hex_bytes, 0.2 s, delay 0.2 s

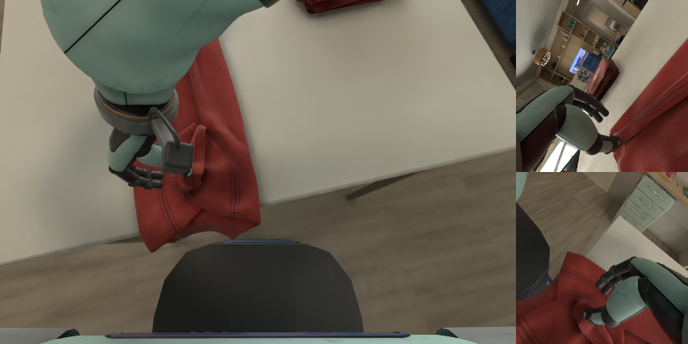R -120 308 81, 30 95 -12, -94 27 -19, 32, tips 13 17 105, 18 62 105, 3 62 106. L -149 309 399, 24 92 31, -89 34 -31, 33, tips 13 -17 105, 18 -62 105, 4 -62 105. Base. Head 0 54. Camera 373, 0 96 27, 100 0 0

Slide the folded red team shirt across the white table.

7FA7F77C88008008009988008008008008008008008008007F68057C680080080098B800800800800800800800800800800800800800800
